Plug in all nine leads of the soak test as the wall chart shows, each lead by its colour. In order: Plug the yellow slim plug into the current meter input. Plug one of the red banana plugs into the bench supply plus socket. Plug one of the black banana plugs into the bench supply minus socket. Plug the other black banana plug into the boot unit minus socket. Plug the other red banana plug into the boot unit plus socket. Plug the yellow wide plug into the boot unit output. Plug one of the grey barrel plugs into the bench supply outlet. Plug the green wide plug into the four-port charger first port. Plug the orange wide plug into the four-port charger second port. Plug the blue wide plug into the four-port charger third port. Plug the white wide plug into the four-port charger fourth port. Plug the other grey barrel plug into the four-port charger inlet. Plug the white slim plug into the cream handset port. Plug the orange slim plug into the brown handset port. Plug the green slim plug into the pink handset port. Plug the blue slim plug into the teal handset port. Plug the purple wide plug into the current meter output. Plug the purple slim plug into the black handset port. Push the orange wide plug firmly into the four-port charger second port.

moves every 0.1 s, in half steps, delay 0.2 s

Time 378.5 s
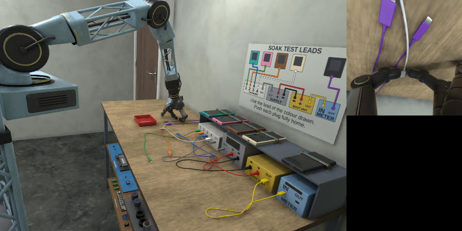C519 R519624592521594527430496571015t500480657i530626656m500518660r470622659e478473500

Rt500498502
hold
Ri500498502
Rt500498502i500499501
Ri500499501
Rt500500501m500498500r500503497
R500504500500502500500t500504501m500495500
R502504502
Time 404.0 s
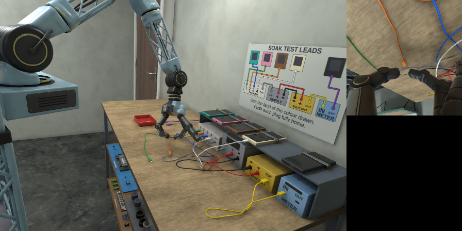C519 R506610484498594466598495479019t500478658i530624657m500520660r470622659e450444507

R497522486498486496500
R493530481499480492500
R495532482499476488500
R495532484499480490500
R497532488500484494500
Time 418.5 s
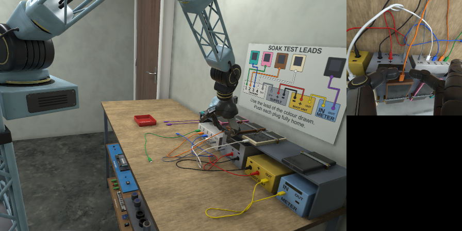C519 R562590469517594531448482583022t500476658i530620661m500521660r470622659e484448391

Ri500503497
Ri500504496
Rr500501500
hold
hold
R500502500t500503501i500503497m500496500
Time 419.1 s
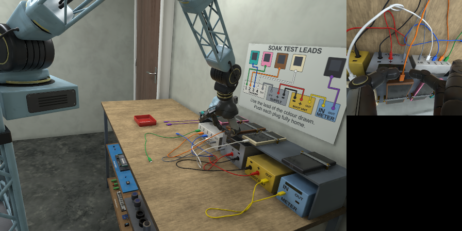C519 R562590469517594531448482583021t500476657i530621660m500521660r470625656e484448391

R500504500t500505501m500495500
R500504500t500505500m500495500
R500504500t500504500i500504496m500495500
Rt500504500m500495500
Rm500495500
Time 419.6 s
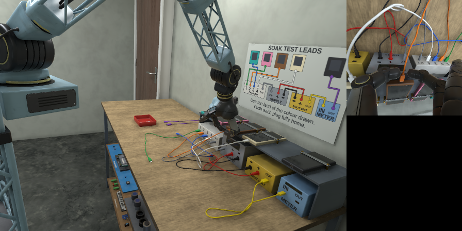C519 R562591469517594531448482583012t500481658i530620661m500516660r470625657e484449391

Rt500504500m500495500
R500498502t500504500m500495500
R502498502498500502500t500505499m500495500
R502496502498500504500t500500499m500499499
R506496504498500504500t500504497i500503497m500494496r500499501
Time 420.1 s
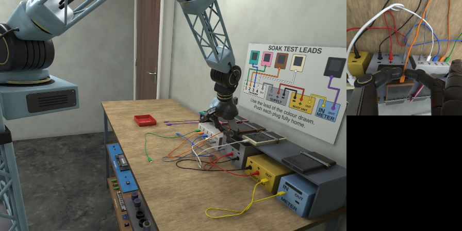C519 R562591469517594531448482583001t500485659i530620661m500510661r470625657e485449391

R508498505t500506496i500499500m500490494r500495504
R508500505t500508495i500496503m500487493r500491508
R509500507i500494504
R511500507i500496503r500492506
R513498509i500498501r500492506
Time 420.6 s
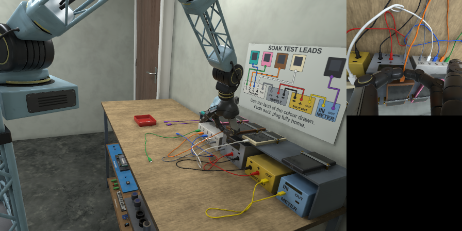C519 R562591469515594529448482584000t500486658i530615665m500508660r470620661e485450392

R513498509r500492505
R511500509i500501499r500493505
hold
Rr500496502
Rt500507497i500504497r500501499
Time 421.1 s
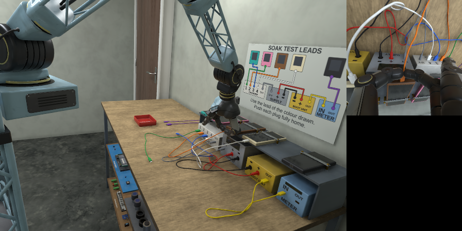C519 R563591469515594529449482584000t500486657i530604673m500508659r470608670e486450392

Rr500501499
Ri500506496m500489494r500499501
R510498505t500503498i500506496m500494496r500503498
R506498502t500497500i500512492m500504499r500510492
R504498502t500492501i500518487m500511500r500515489
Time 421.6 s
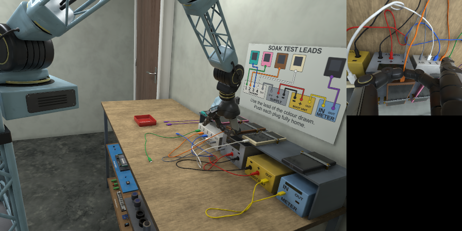C519 R563591469515594529449482584000t500486657i530603673m500508659r470606671e486450392

R502500500500498500500t500491501m500512501r500513490
R498500500i500508493m500510502r500510492
R494498498t500497500i500505495m500504501
R486484495i500505495
R475472492m500499500
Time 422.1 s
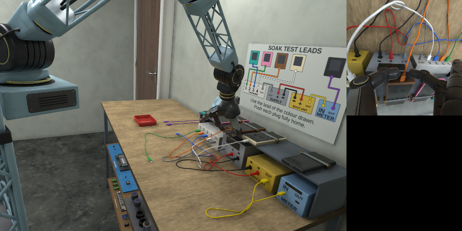C519 R563591469515594529448482583019t500478658i530619662m500521660r470622660e486450392

R455472484500506500500
R438482479500514498500
R422494478498526498500
R416502477498534498500
R427506482498534500500
